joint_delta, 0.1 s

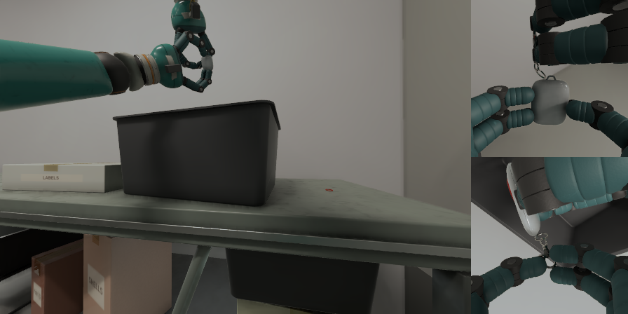R joints 144 6 81 48 79 104 69, 609 -282 369, 33 -36 -87, 26 92 -29, 2, tips 0 -11 129, 12 8 131, -12 8 131. L joints 101 1 -20 50 -47 42 -101, 550 -286 361, -6 -90 42, -41 41 82, 29, tips 0 24 129, 12 -22 132, -12 -22 132. Torso joints 428. Camera 170 -59 100, 76 -65 1, -65 -76 0

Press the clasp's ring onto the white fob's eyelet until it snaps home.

R501501500500500501499498t500506496i500495497m500496498 L500500500500500500500485t500489494i500508496m500509497
